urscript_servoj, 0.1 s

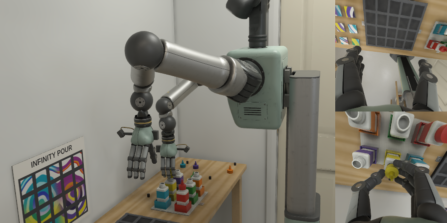R joints 82 27 -109 101 -69 -11 60, 463 -117 948, -1 0 -100, -21 98 0, 27, tips 0 -22 145, 23 13 145, 0 23 147, -23 14 145. L joints 126 55 -132 134 -69 7 -107, 392 275 1125, 0 0 -100, 0 -100 0, 126, tips 0 76 145, 23 -74 147, 0 -74 147, -23 -74 147. Torso joints 906. Base. Camera -158 1394 1575, 37 -91 -20, -93 -37 -4
servoj([1.4274, 0.4786, -1.9034, 1.7592, -1.2001, -0.1898, 1.0513]) # right
rq_move(201) # right
set_thumb([0.000, -0.022, 0.145]) # right
set_index([0.023, 0.013, 0.145]) # right
set_middle([0.000, 0.023, 0.147]) # right
set_ring([-0.023, 0.014, 0.145]) # right
servoj([2.2059, 0.9613, -2.2967, 2.3323, -1.2022, 0.1268, -1.8754]) # left
rq_move(0) # left
set_thumb([0.000, 0.076, 0.145]) # left
set_index([0.023, -0.074, 0.147]) # left
set_middle([0.000, -0.074, 0.147]) # left
set_ring([-0.023, -0.074, 0.147]) # left
set_torso([0.906])
set_base([0.000, 0.000, 0.0000])

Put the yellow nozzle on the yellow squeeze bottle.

servoj([1.3690, 0.4964, -1.8271, 1.7524, -1.2516, -0.2282, 1.5469]) # right
rq_move(231) # right
set_thumb([0.000, -0.016, 0.143]) # right
set_index([0.023, 0.014, 0.145]) # right
set_middle([0.000, 0.014, 0.145]) # right
set_ring([-0.023, 0.015, 0.145]) # right
servoj([2.2034, 0.9604, -2.2975, 2.3316, -1.2009, 0.1246, -1.8754]) # left
set_base([0.000, 0.000, 0.0003])
